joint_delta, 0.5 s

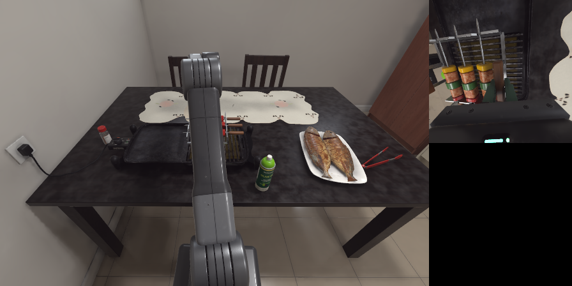R joints -9 55 37 1 97 97, 707 43 205, -16 -1 -99, 99 3 -16, 17. Torso joints 380. Base. Head 2 40. Camera -82 3 671, 76 2 -65, 3 -100 0

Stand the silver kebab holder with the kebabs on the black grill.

R531570465495477466483 B500500500 E499500
